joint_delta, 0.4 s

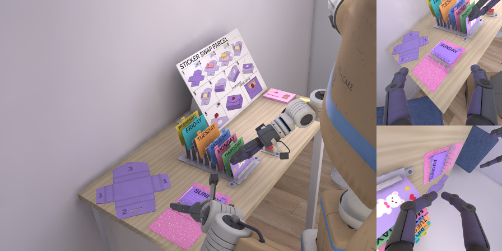R joints -33 21 -19 122 3 -22 -25, 325 -190 107, 82 32 -48, 18 65 74, 7, tips 0 -12 146, 0 12 146. L joints 26 21 -38 90 -53 -21 107, 405 17 121, 27 -75 -60, -96 -18 -21, 126, tips 0 75 146, 0 -74 147. Torso joints 610. Base. Camera 293 706 820, 15 -83 -54, -99 -11 -10

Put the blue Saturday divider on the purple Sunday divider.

R504733593522363589633499i500500500 L500500500501500499500500 B500500500
